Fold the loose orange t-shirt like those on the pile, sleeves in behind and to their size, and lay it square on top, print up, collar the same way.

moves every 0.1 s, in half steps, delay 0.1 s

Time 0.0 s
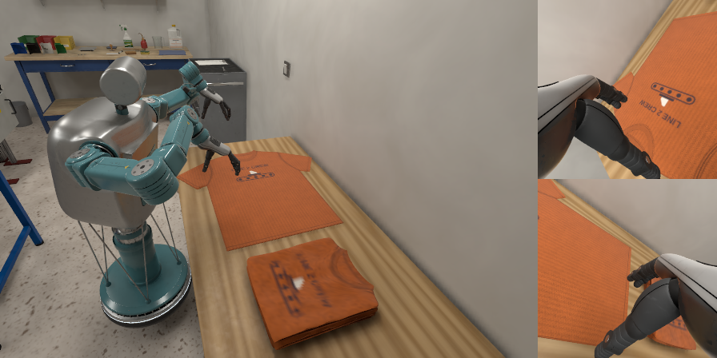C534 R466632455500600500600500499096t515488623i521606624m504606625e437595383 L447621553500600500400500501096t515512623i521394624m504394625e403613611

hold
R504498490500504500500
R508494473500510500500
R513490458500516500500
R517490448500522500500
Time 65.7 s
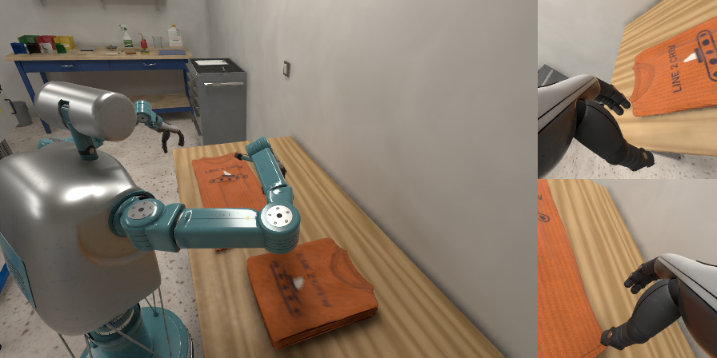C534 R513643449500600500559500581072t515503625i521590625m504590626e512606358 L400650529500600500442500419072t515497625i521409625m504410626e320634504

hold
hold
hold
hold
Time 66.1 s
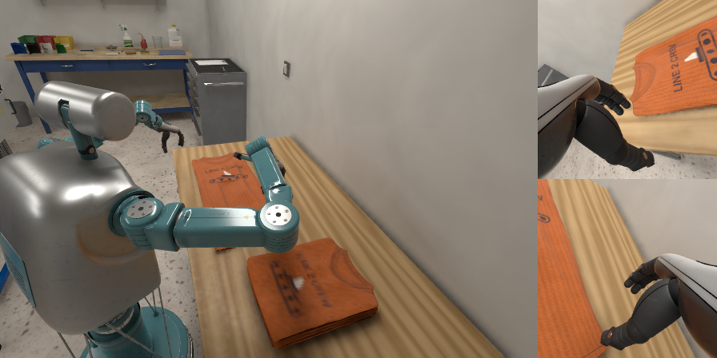C534 R512643450501600500559500581072t515503625i521590625m504590626e512606358 L400651529500600500441500419072t515497625i521409625m504410626e320634505

R499500504 L501500499
R496500520500494500500 L518500486500494500500
R490502539500488500500 L534500471500488500500
R485504556500484500500 L547502462500484500500
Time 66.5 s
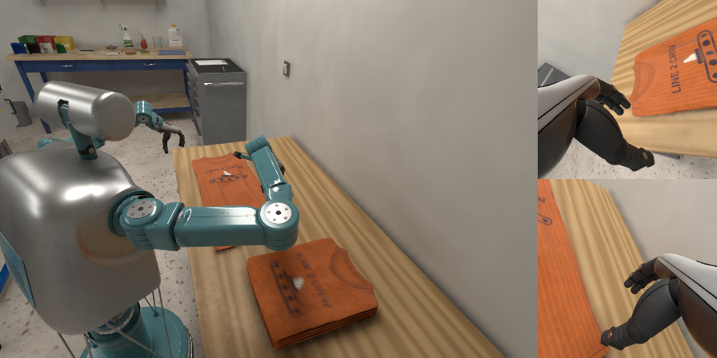C534 R512643453501600500557500582072t515503625i521590625m504590626e512606360 L402651527500600500444500417072t515497625i521409625m504410626e322635505

R483504565500482500500 L553502456500482500500
R480504571500478500500 L561502450500478500500e579494511
R479508575500476500500 L566504446500476500500e581474511
R479514581501472499500 L569506443500474500500e586462509
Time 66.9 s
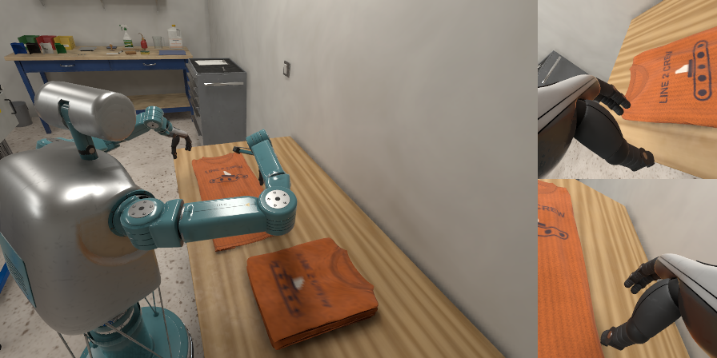C534 R508644467500600500544500590072t515503625i521590625m504590626e512606372 L414651517500600500457500410072t515497625i521409625m504410626e336636507

R477516584501470499500 L567510442500472500500e591458503
R478520582500470500500 L567512442500468500500e595456496
R479524581501468501500 L568514445499468499500e593450489
R479528575503466500500 L563516447499466499500e588444482
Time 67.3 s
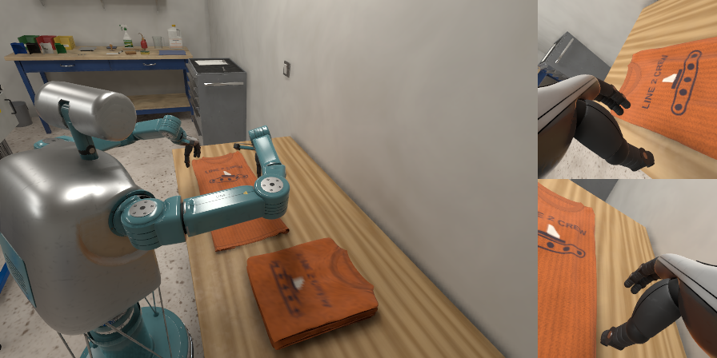C534 R503648484500600499523501597072t515503625i521590625m504590626e509608387 L429653505500600500477500403072t515497625i521409625m504410626e356627508

R481532569501466499500 L557518451500466500500e586446475
R485534562501466499500 L548520457500466500500e578454470
R486538555501466499500 L542524462499466499500e569466468
R488538543503466500500 L534524468500466497500e559476467
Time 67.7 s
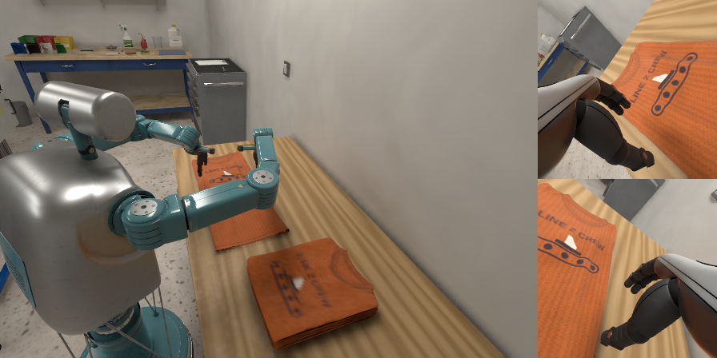C534 R499655498500600499498501600072t515503625i521590625m504590626e502612401 L440658495499600500502500400072t515497625i521409625m504410626e374616502

R491540535500466500500 L527526473500466500500e549486469
R493536526501470499500 L517526481500470500500e541490472
R495538517501474499500 L510528485500474500500e530492478
R496542510500482500500 L506534490499482499500e519494485
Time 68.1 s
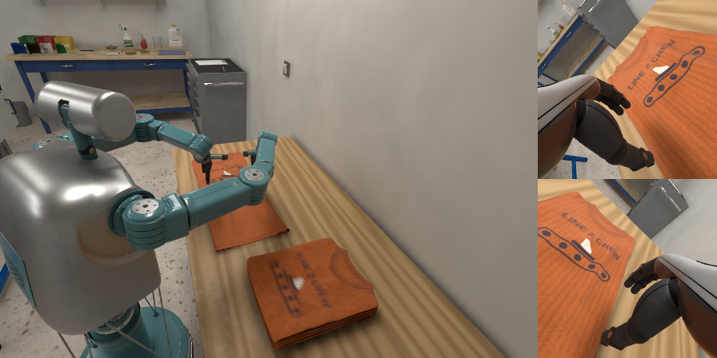C534 R497663505500600500475500597072t515503625i521590625m504590626e495617411 L445663490500600500526500403072t515497625i521409625m504410626e385613496

R499544507500490500500 L504540493500490500500e512496489
R499546504501494499500 L501544496500496500500e509498492
R499544504 L501544496500498500500e509498492
R500540503500498500500 L503540497500498500500e509498492
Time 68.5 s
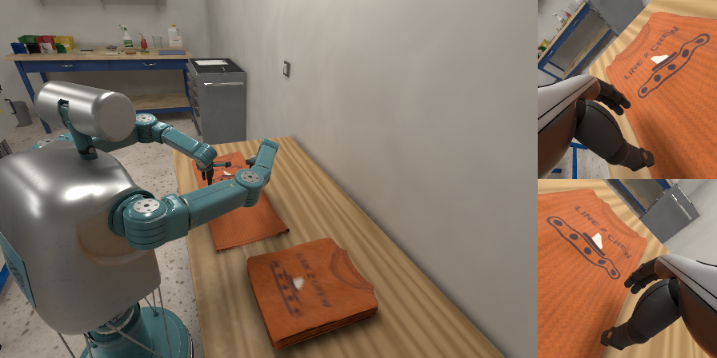C534 R497672507500600500467500594072t515503625i521590625m504590626e492622415 L446672489500600500533500406072t515497625i521409625m504410626e389612493

R500532500500498500500 L501534499500498500500e504504496
R500520500 L500520500e501506499
hold
hold
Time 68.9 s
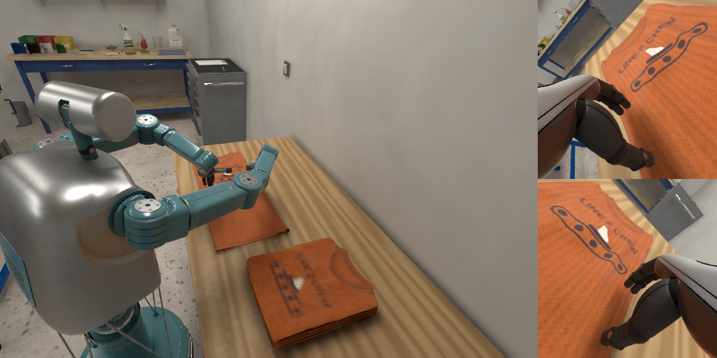C534 R497678507500600500466500594072t515503625i521590625m504590626e490625416 L446678488500600500534500406072t515497625i521409625m504410626e390612492

hold
R500506500 L500506500500498500500
R500514500500498500500 L500514500
R499520499 L500520500
R499522499 L500522500
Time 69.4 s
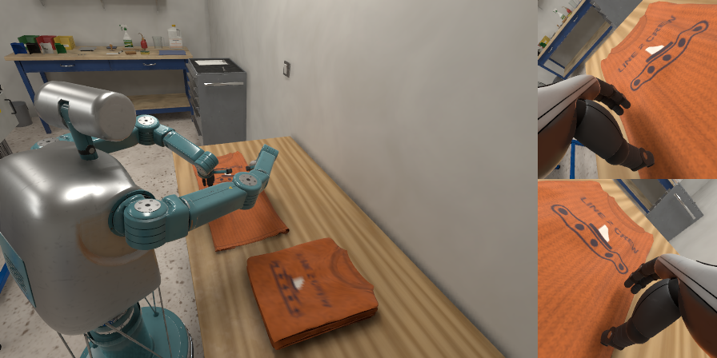C534 R497679507500600500466500594072t515503625i521590625m504590626e489626417 L446679488500600500535500406072t515497625i521409625m504410626e390613491

R499520499 L500520500499500499500
R500516500 L500518500
R500510500 L499510501
hold
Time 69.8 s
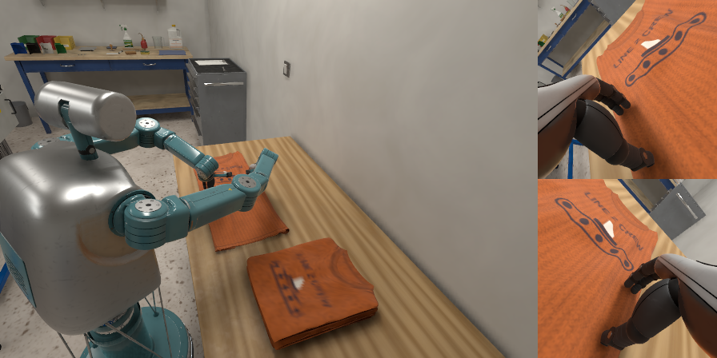C534 R496683507500600500465500594072t515503625i521590625m504590626e489628417 L446684488500600499535499406072t515497625i521409625m504410626e390616491

hold
hold
R500502500 L500502500
R500506500 L500504500
R500508500 L500508500
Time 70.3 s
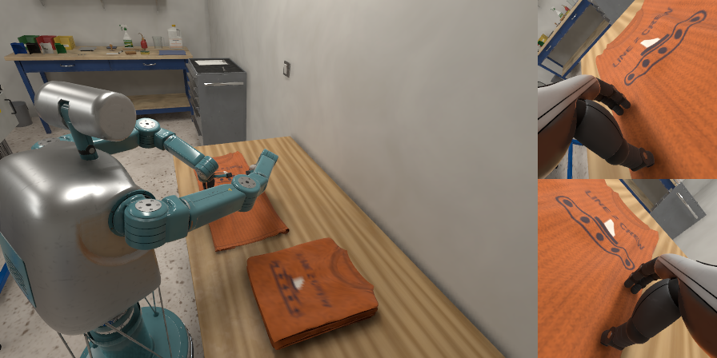C534 R496684507500600500465500594072t515503625i521590625m504590626e488628417 L446684488500600499535499406072t515497625i521409625m504410626e390616491

R500508500 L500508500
R500508500 L500508500
R500508500 L500508500
R500508500 L500508500
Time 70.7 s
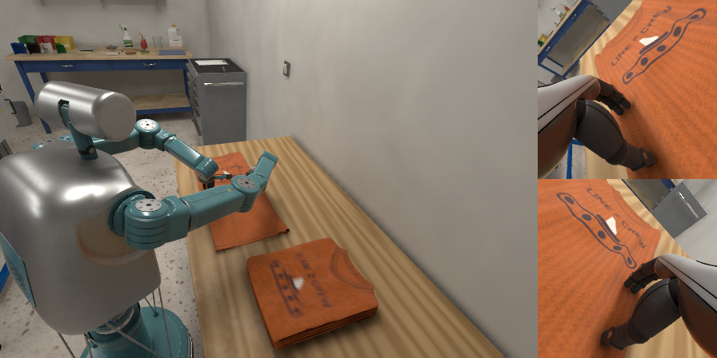C534 R496686507500600500465500594072t515503625i521590625m504590626e488629417 L446686488500600500535499406072t515497625i521409625m504410626e390617491

R500508500 L500508500
R500510500 L500510500
R500510500 L500510500m501499500
R500510500
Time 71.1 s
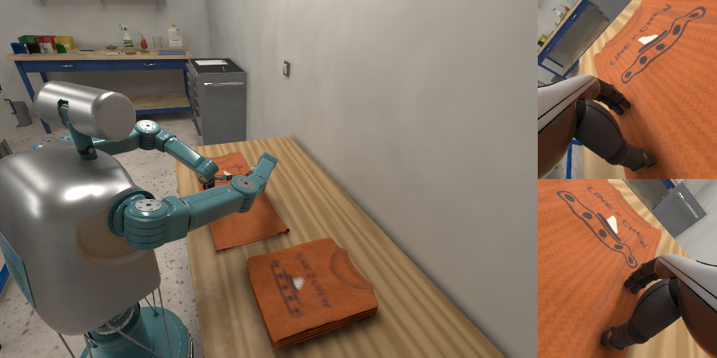C534 R496687507500600501465499594072t515503624i521590625m504590625e487630417 L446687488500600500535500406072t515497624i521410625m504410625e391618491

Rt500501500
R501510499497500500500i500500501m500501500
R501512499 Lt500499500
Li500501501
Rt500502500i501500500
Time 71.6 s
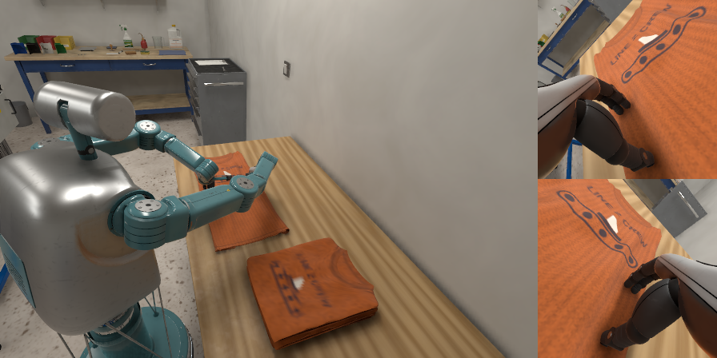C534 R496687507500600500465500594072t515503624i521590626m504590625e487630418 L446687488500600500535500406072t515497624i521409625m504410625e391618491

Lm500499501
R501510499
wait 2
Rt500506500i500497500m500495500 Lt500495500i500502499m500505500
hold
Ri500496500m500495500 L500508500t500495500i500504500m500505500
R501512499t500506500i500496500m500495500 Lt500495500i500506500m500505500
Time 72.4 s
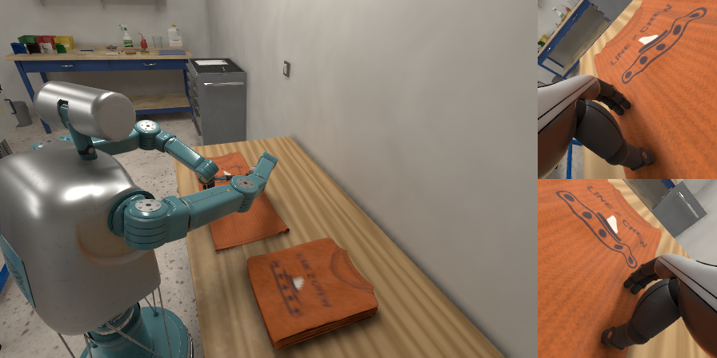C534 R496687507500600500465500594068t515505624i521589626m504588625e487630418 L446687489500600500535500406069t515495624i521411625m504412625e391618491

Ri500496500m500495500 Lt500495500i500506500m500505500
Rt500506500i500496500m500495500 Lt500495500i500505500m500505500
Rt500506500i500495500m500495500 Lt500495500i500506500m500505500
Rt500506500m500495500 Lt500495500
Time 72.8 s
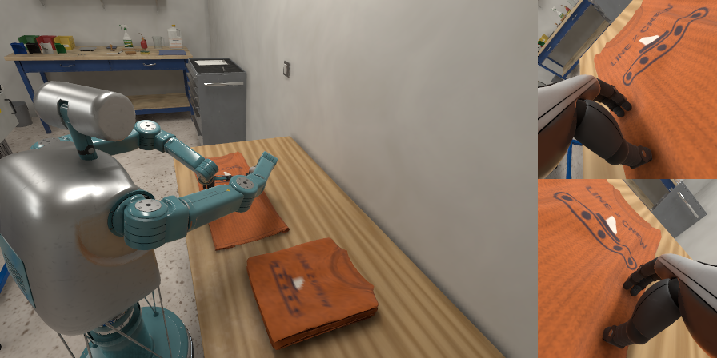C534 R496687507500600500465500594062t515507624i521586625m504584625e487630418 L446687488500600500535500406061t515492624i521415625m504416625e391618491

Rt500506500i500495500 Lt500495500i500505500m500505500
Ri500495500m500495500 Lt500495500i500505500
R503510497t500505500i500495500 Lt500495500i500505500m500504500
Rt500505500i500495500m500496500 Lt500495500i500505500m500504500
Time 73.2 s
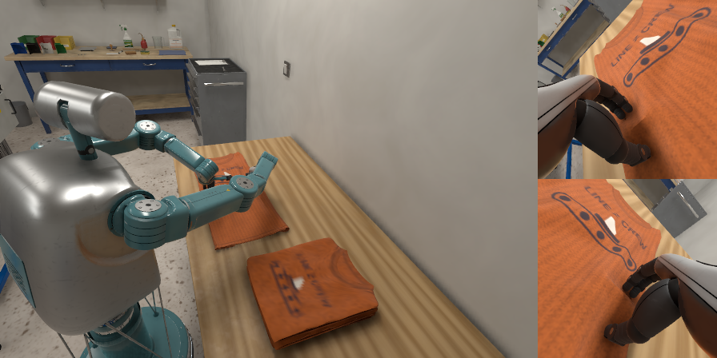C534 R496687507500600500465500594055t515511624i521582625m504580625e487630418 L446687488500600500535500406054t515489624i521419625m504420625e391618491

Ri500495500m500496500 Lt500495500i500505500m500504501
R501512499t500505500i500495500m500496500 Li500505500m500504501
Ri500495500m500496500 Lt500495500i500505500m500504500
Rt501505501i500495500m500496501 Li500505500m500505500
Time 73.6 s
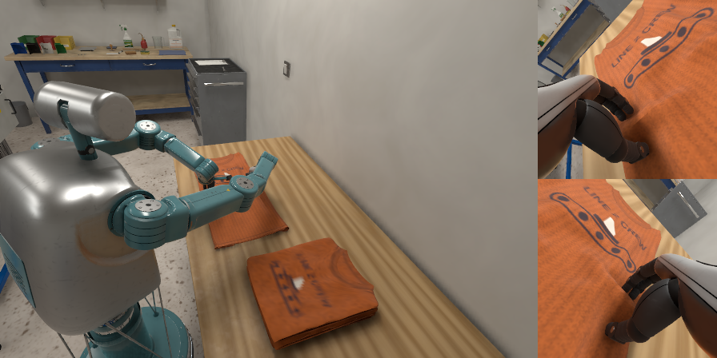C534 R496687507500600500465500594048t515513624i521578626m504576625e487630418 L446687488500600500535500406046t515485624i521423625m504424625e391618491

Ri500494500m500496501 Lt500495500i500505500m500505500
Rt501505500i500494500m500495500 Li500505500m500505500
Rt501506500i500494500m500495500 Lt500495500i500505500m500505500
Rt500506500i500494500m500495500 L500510500t500495500i500505500m500505500
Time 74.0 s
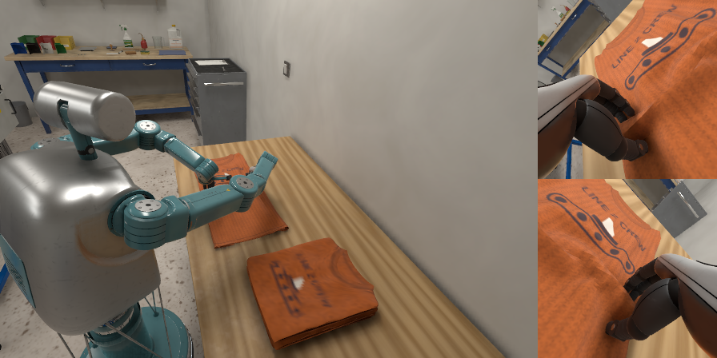C534 R496687507500600500465500594041t515515625i521572626m504572625e487630418 L446687488500600500535500406038t515482624i521428625m504429625e391618491

Rt500507500i500494500m500495500 Lt500495500i500505500m500505500
R503512497t500507500i500493500m500495500 L500508500t500494500i500505500m500505500
Rt501508499i500493499m500495500 Lt501494500i500505500m500505500
Rt501508499i500492499m500495500 Lt501493500i500506500m500505500
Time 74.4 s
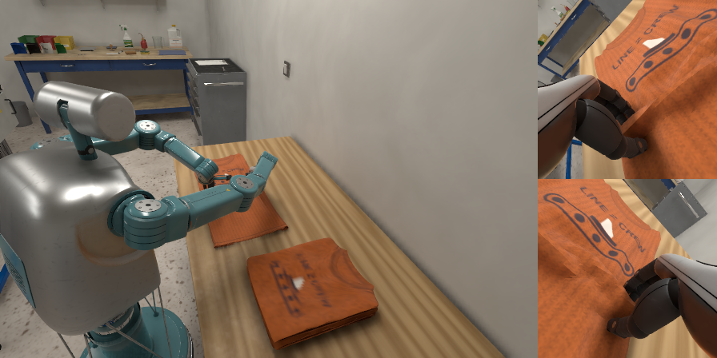C534 R496687507500600500465500594031t514519625i521566626m504566625e487630418 L446687488501600500535500406030t515479625i521433626m504435625e391618491

Rt500508499i500493499m500495500 Lt500493500i500506500m500505500
Rm500495500 Lt500493500i500506500m500505500
Rt500506500i500495500m500495500 Lt500492500i500506500m500505500
Rt500506500i500495500m500495500 Lt500492499i500507499m500505500
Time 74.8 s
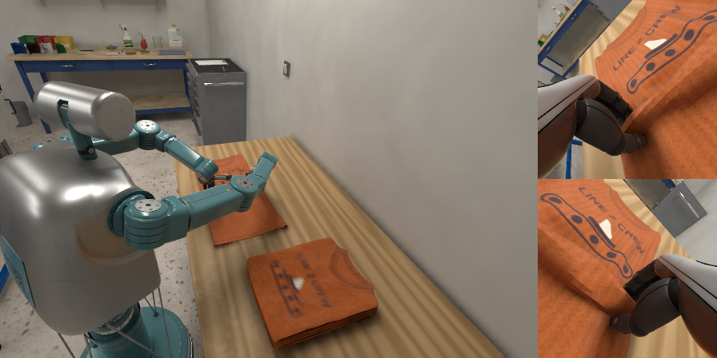C534 R496687507500600500465500594019t515525624i521560625m505559625e487630418 L446686488501600500535500406019t515474625i521439626m504440625e391618491

Rt500507500i500495500m500495500 Lt500491499i500507499m500506500
Rt501507500i500493500m500495500 Lt501496499i500507500m500506500
Rt501503499i500493499m500494499 Lt501497499i500506500m500506500
R501512499i500491498m500494499 Li500508498m500507499
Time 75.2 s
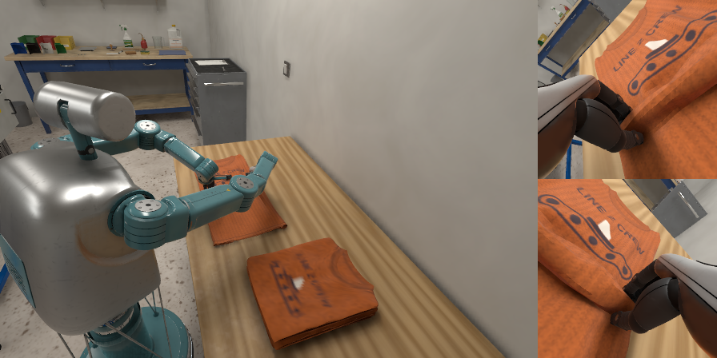C534 R496687507500600500465500594012t514528625i521556627m505555626e487630418 L446686488501600500535500406010t514470625i521445626m504445626e391618491

Rm500494499 L500508500t501490498i499507498m500503499
Ri500497499m500494499 Lt502478494i498512495m500505497
Rt501511498i499494498m500498498 Lt504468489i498518492m501508495
Rt502522494i498488495m500495496 Lt504466486i498520490m501510494
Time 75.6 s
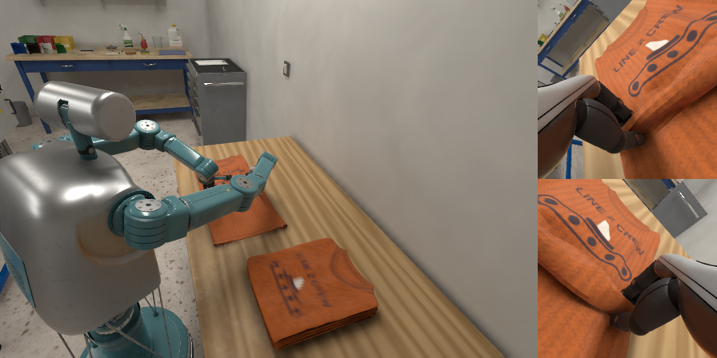C534 R496687507500600500465500594009t514526625i522550626m504551626e487630418 L446686488501600500535499406006t514470625i521449626m504448626e390618491

Rt504532489i498482492m500491495 L500508500
R504512498t504533488i498481491m501490495 L500510500
hold
hold
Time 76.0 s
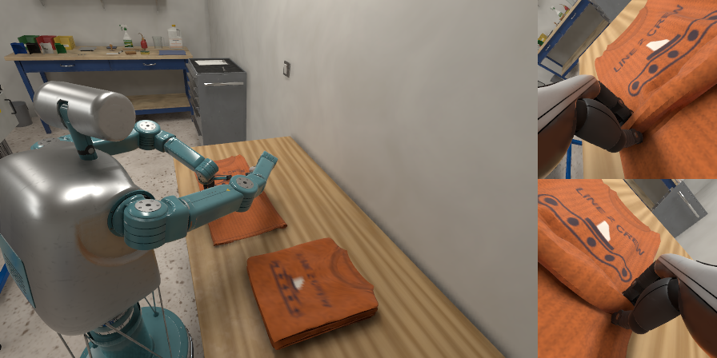C534 R496687507500600500465500594004t514529625i520548625m505550625e487630418 L446687488501600500535499406004t514468625i521450625m505448625e391618491

Rt504532487i498481490m499490495
hold
Rt504532487
Rt504533487
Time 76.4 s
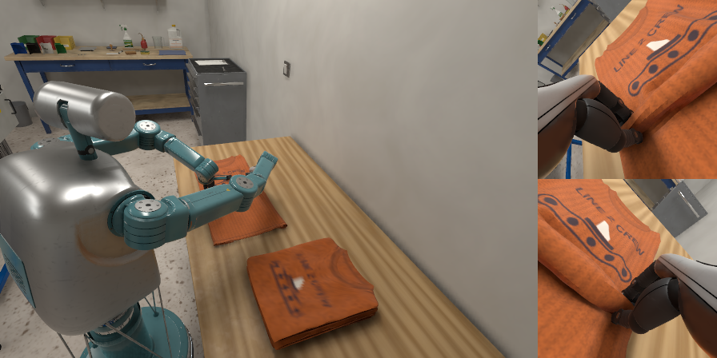C534 R496687507500600500465500594004t514530625i521548625m502549625e487630418 L446687488501600500535499406004t514468625i521450625m505448625e391618491

hold
hold
Rm503490495
hold
Ri497480490
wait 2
Rm503490495
Rt504534487 L499508501
hold
Rm502489495
hold
L500510503
R503510497
hold
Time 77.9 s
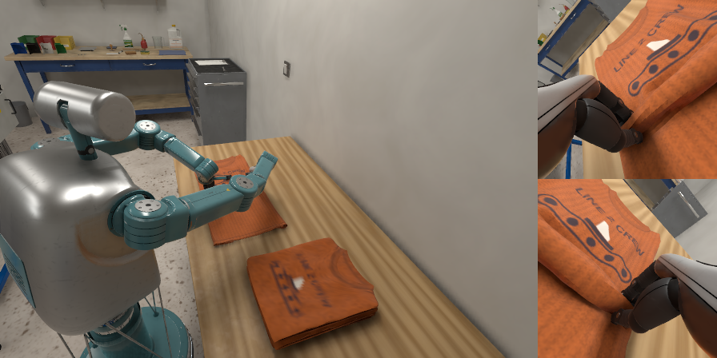C534 R496687507500600500465500594003t514530625i521548625m502548626e487629418 L446687488501600499535499406004t514468625i521450625m505448625e390618491

R503512500
hold
hold
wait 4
R503504497 L499500501
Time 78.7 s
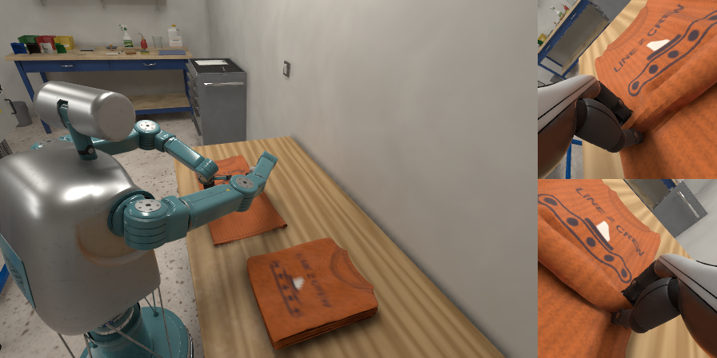C534 R496687507500600500465500594003t514530625i521548625m502548626e487629418 L446687488501600499535499406004t514468625i521450625m505448625e390618491

R503496497 L499492501
R504486498m503489494 L501484501
R501478499 L500476500
R500472500 L499470499
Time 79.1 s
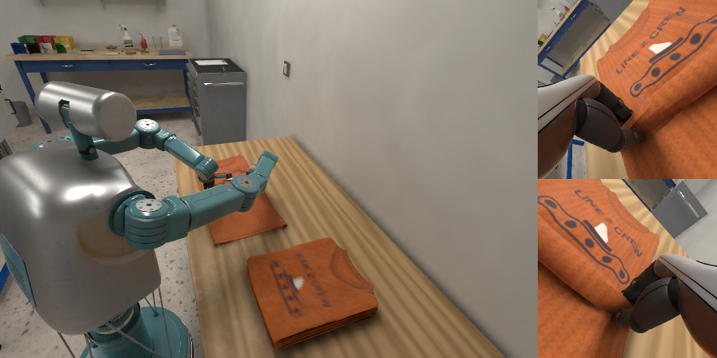C534 R497685507500600500465500594003t515530625i522548625m504549626e488629417 L446684488500600499535499406004t514468625i521450625m505448625e390617491

R500470500 L500468500
R500466500 L500466500
R501462499 L500464500501500501500
R501460499 L499460501e501462499
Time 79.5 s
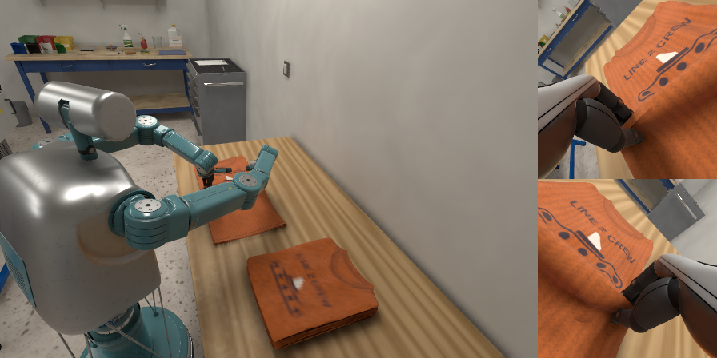C534 R496678507500600500465500594003t515530625i522548625m506549626e489626417 L446677488500600500535500406004t514468625i521450625m505448625e390614492

R500458500 L500460500e500450497
R500456500501500501500 L500456500500502500500e500454497
R500454500 L500454500501502501500e500456494
R501452499503500503500 L500452500503500503500e502450489
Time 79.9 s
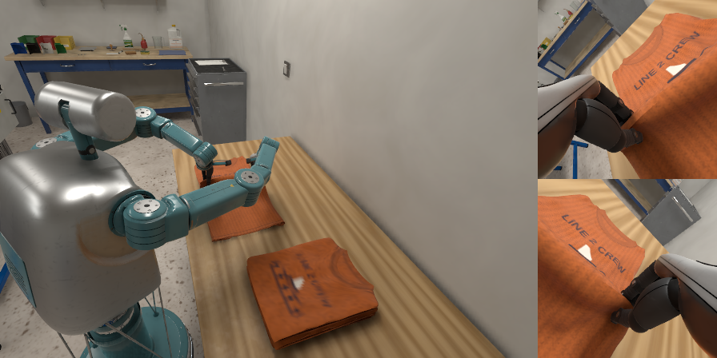C534 R497669507500600500466500594003t515530625i522548625m506549626e491622416 L446668488500600500534500406004t514468625i521450625m505448625e390605492

R500450497504500501500 L500450497504500501500e503444484
R501448499506502502500 L500450497506500502500e503444481
R500448500506500502500 L501448499506500502500
R501448499506500502500 L501446499506500502500
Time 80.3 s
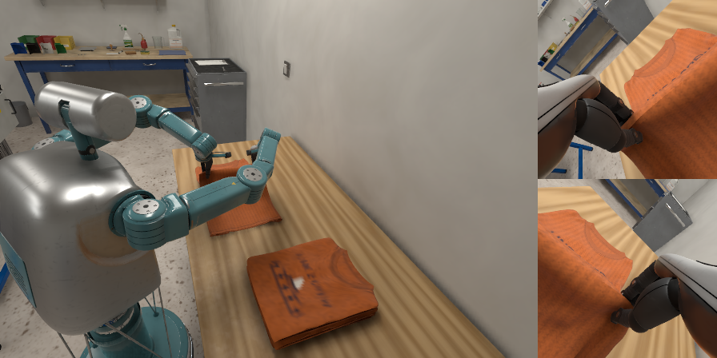C534 R497658506499600504466496594003t515530625i522548625m506549626e493618414 L446657488498600504534505406004t514468625i521450626m505448626e390594489

R500448497506500502500 L501446499506500502500
R500446497506500502500 L501448499506500502500e498482493
R501446499506500502500 L501448499506500502500m500511494e500488494
R501448499507500504500 L500448500507500504500e502488494
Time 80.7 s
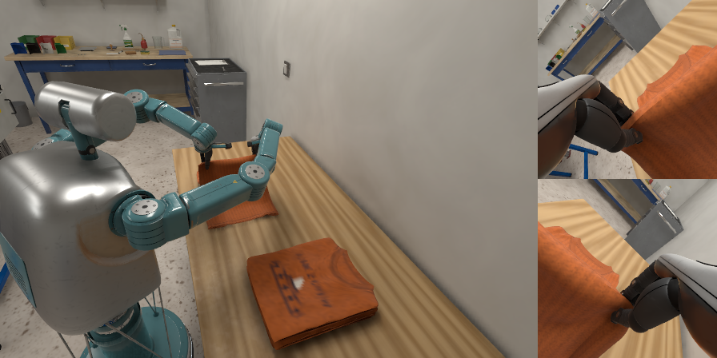C534 R497646506497600508466491594003t515530625i522548625m506549626e495613412 L446646488497600508534509406004t514468625i521450626m505448626e390588487

R500448497509500502500 L500448497510502504500e501478487
R501448496509500502500 L500448497510502504500e503470481
R500448494510500504500 L500448497510500504500e499462477
R501452496510502504500 L500452497509500502500e501462474
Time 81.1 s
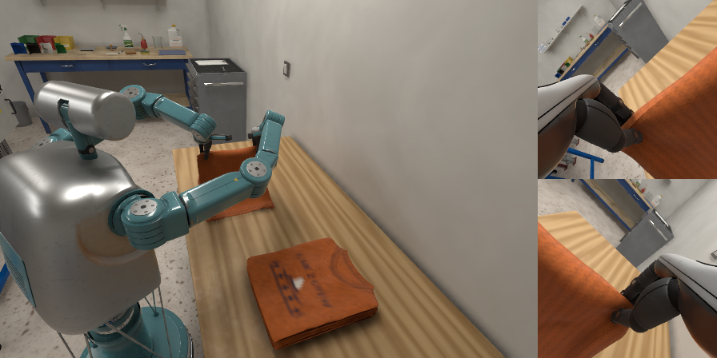C534 R497635506495599514467485593003t515530625i522548625m506549626e496609410 L446634488495599515533516407004t514467625i521449626m504448626e390584484

R501454496510502504500 L501454496509500502500e500458470
R501454496507500504500 L501456496510500504500i497521490e501462469
R500456494507500504500 L500456497509500505500e498470475
R500460494509500502500 L500460497507502504500t504468487e498470475
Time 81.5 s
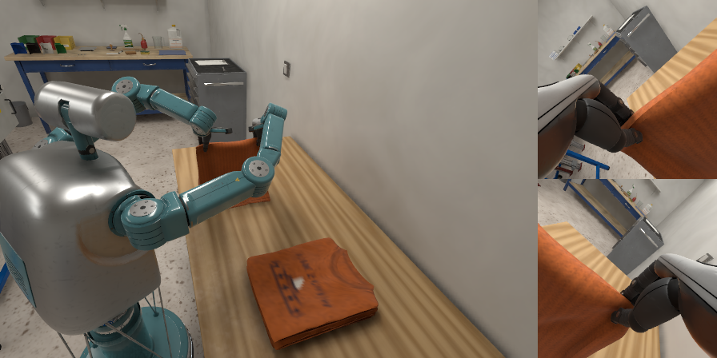C534 R497625505493598521468478592003t515530625i522548625m506550627e498607408 L446625487492597522532523408004t514467625i522449626m504448626e390575478

R501462496509502502500 L500462497509502502500e497472476
R501464496507502504500 L500464497509502502500e497474476
R500468494507500504500 L500468497506502502500e497478479
R500472494506500502500 L500472497506500502500e497482482
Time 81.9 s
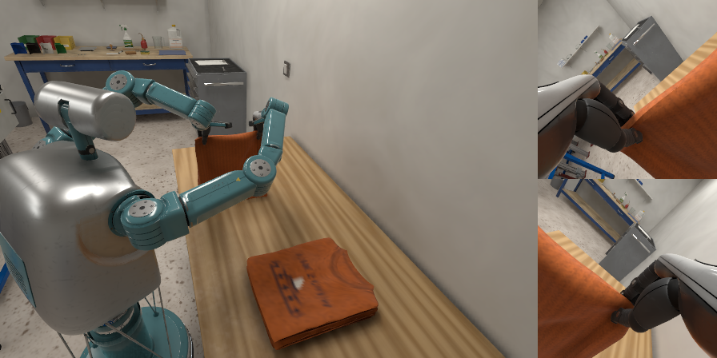C534 R497617504491596526469472591003t515531625i522548625m506550627e499604406 L446617487491596527531528409004t514467625i522449626m504448626e389569473

R501474496506502502500 L500474497506500502500m501512494e497484482
R500476497506502502500 L500476497504502501500e498486485
R500482497504500501500 L500480497504502501500e497488489
R500488497 L500488500e498492493
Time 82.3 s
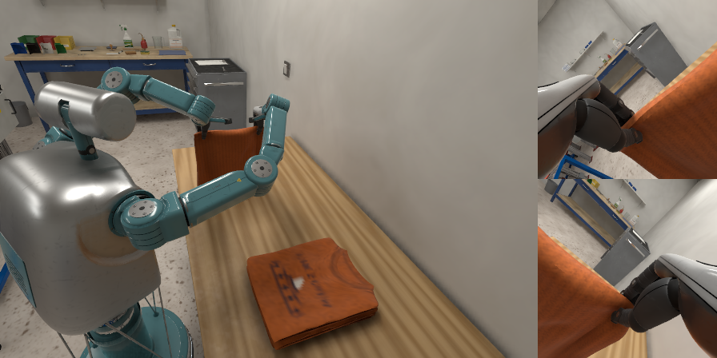C534 R497612504490595530471468590003t515531625i522548625m506550627e500603404 L446611487490595530530532410004t514467625i522449626m503448626e389566469

hold
Lt504467487
hold
hold
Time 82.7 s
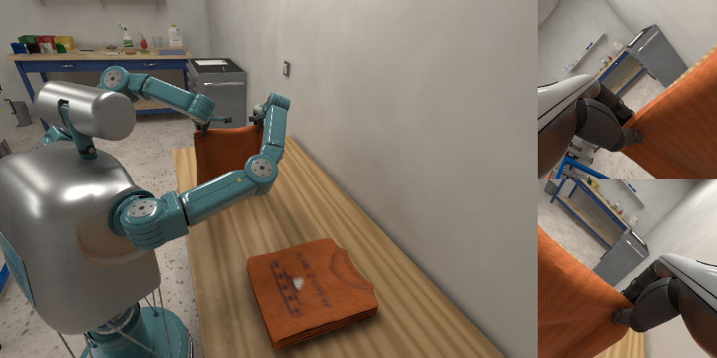C534 R497611503490595531470468590003t515531625i522548625m506550627e500603404 L446610487489594531529533410004t514467625i522449626m503448626e389565469

L499500499t504467486
Li497522489
hold
hold
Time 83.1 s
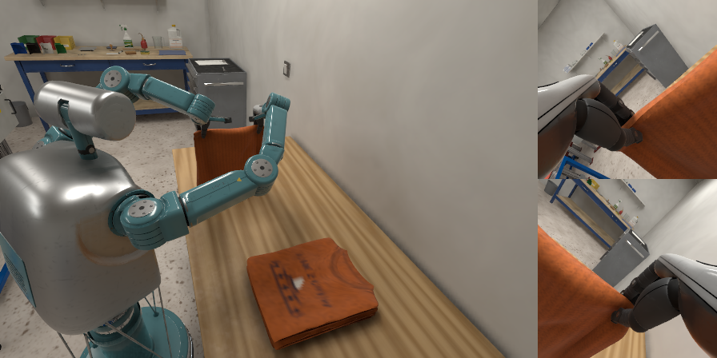C534 R497611503490595531470468590003t515531625i522548625m506550627e500603404 L446610487489594531529533410004t514467625i521449626m503447626e389565469

hold
hold
hold
hold
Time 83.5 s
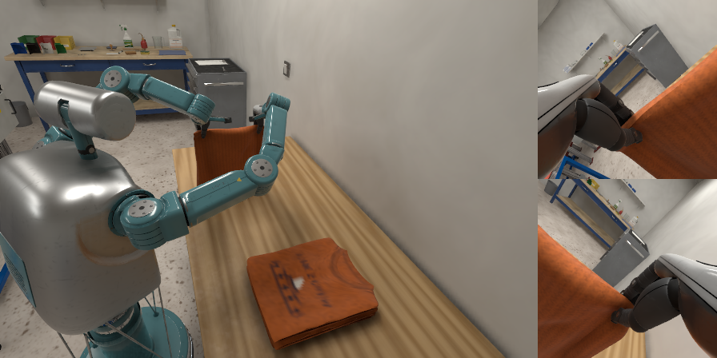C534 R497611503490595531470468590003t515531625i522548625m506550627e500603404 L446610487489594531529533410004t514467625i521449626m503447626e389565469

hold
hold
hold
hold
hold
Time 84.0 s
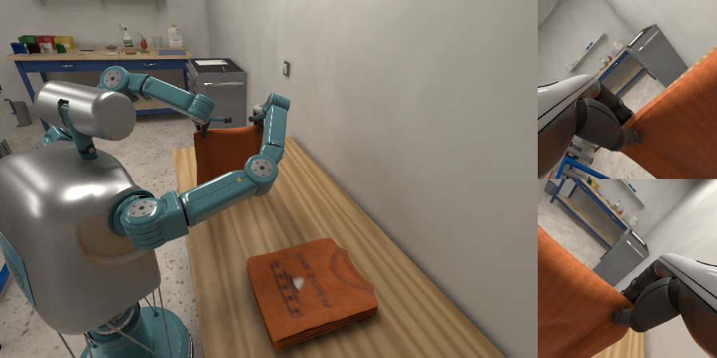C534 R497611503490595531470468590003t515531625i522548625m506550627e500603404 L446610487489594531529533410004t514467625i521449626m503447626e389565469

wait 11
R501490499500504500500 L500492503501502499500
R502482494501506501500 L499484504501506499500
R504476490503508500500 L498476506501508501500e485494508
R504474490503510500500e509484481 L499476507501510501500e487496512
R504474490501512501500t504534487 L499476510503512500500e484496515
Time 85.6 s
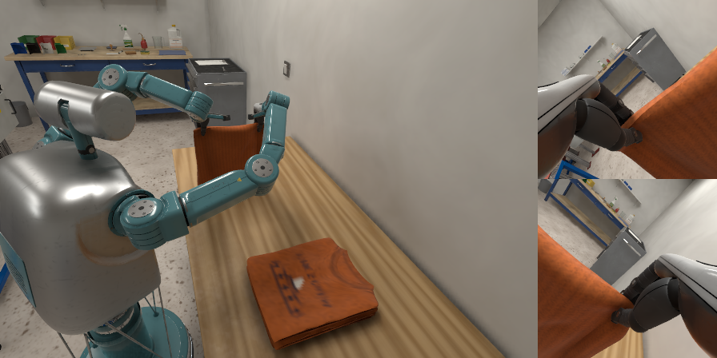C534 R498608502491594532474467591003t515531625i522548625m506550627e501601402 L445607487491594532526533409004t514467625i521449626m503447626e387564469

R502474489501512501500 L498476511503514500500e481494515
R503478487501514501500 L499478513503514500500
R505478488503516500500 L500480516500514500500
R503480487500516500500 L501480517500516500500
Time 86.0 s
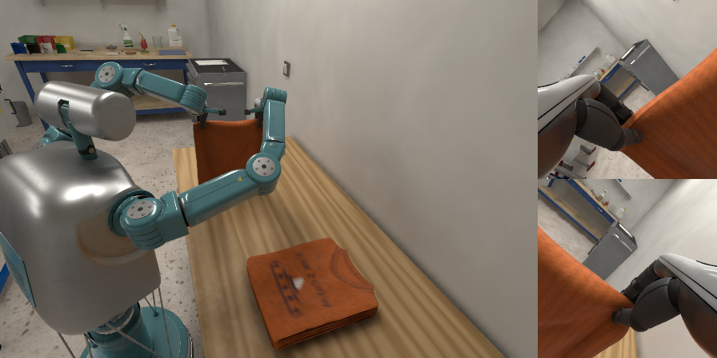C534 R498603500493594534483466592003t514531625i522549625m506551627e503598398 L445602490494594534517535408004t514467625i521449626m503447626e383563472

R502482486500518500500 L500480518500518500500e471482506
R503482484500518500500 L500482521500518500500e469478502
R505482483500518500500 L503484521500520500500e469484507
R503482484500520500500 L504484525500520500500e470492516
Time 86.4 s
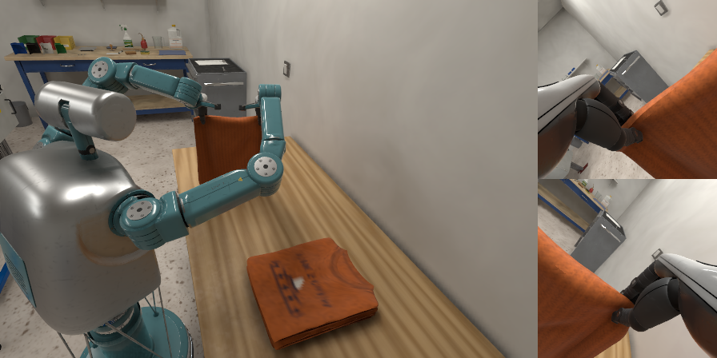C534 R499599497498594535495465594003t514531625i522549625m506551627e504595394 L446599494498594534506534406004t515467625i521448626m503448626e378559474

R502486486500520500500 L503484527501520499500m502513494
R501486487500520500500m499486492 L503486527501522499500
R501486490500522500500 L503486527500522500500
R498486493500522500500 L502488528500520500500t503467486m498512493e473510530
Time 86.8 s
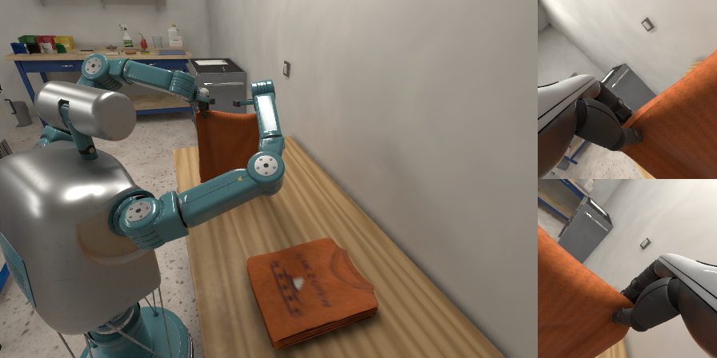C534 R500595494503594534509465593003t513531625i522549625m505551627e505592391 L447595500504594535491535407004t516467625i521449626m507448627e372558478

R497488495500520500500 L502488528500520500500
R496490496500520500500 L502490528500522500500
R494488495500520500500 L503490527500522500500
R493490493500520500500 L502490528501520499500
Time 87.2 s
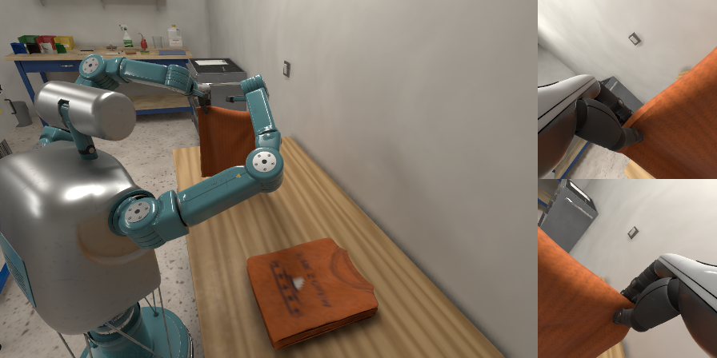C534 R500593493509594534523465591003t512531625i522548625m502550627e504589391 L447593505508594533477534409003t516467625i521448626m503449626e366560484

R490492494500520500500 L502490528501520499500
R488492495499520501500e489478506 L503492527500518500500
R488492495499518501500e490480502 L503492524500518500500
R488492495500516500500e490482505 L503492524500518500500
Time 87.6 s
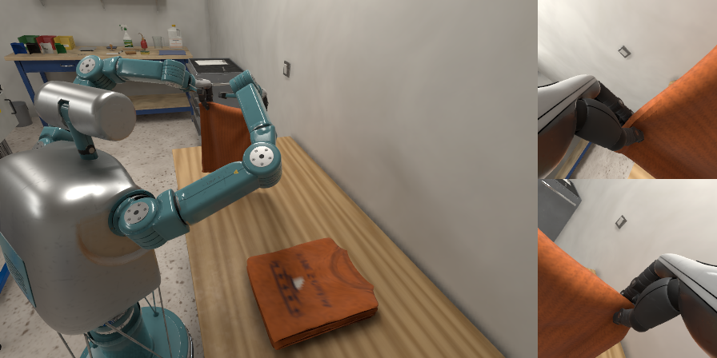C534 R498591491513594532537466586003t512531625i522548625m502550627e502586391 L448591511513594532464535413003t516467625i521448626m503449626e361562488

R488494495501516499500 L502494525500516500500
R488494495500516500500 L501496523501514499500
R488496495500514500500 L501496520501514499500
R490496496500512500500 L503496518500512500500
